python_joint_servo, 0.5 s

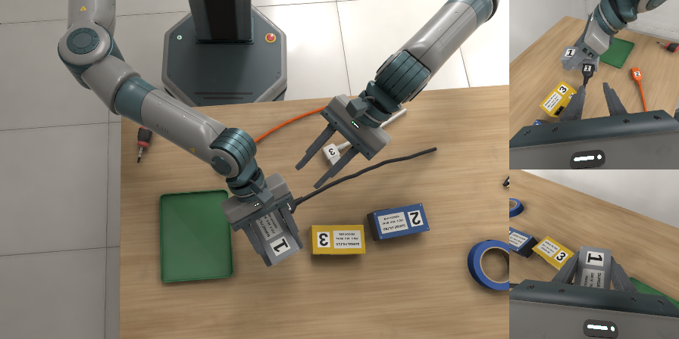R joints 96 -3 -91 56 69 -51 42, 858 193 105, 63 39 -67, 48 -88 -6, 65. L joints 108 59 -97 103 103 -51 -5, 700 254 147, 48 -51 -71, -74 -68 -1, 44. Torso joints 506. Camera 886 135 910, -25 0 -97, 0 100 0
right.servo_j([1.676, -0.057, -1.585, 0.986, 1.200, -0.896, 0.728])
right.gripper.move(0.065)
left.servo_j([1.886, 1.035, -1.700, 1.797, 1.802, -0.890, -0.087])
left.gripper.move(0.044)
torso.move(0.506)

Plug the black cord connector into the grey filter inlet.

right.servo_j([1.584, -0.207, -1.603, 0.656, 1.193, -0.879, 0.619])
right.gripper.move(0.055)
left.servo_j([1.987, 0.998, -1.778, 1.823, 1.698, -1.084, 0.384])
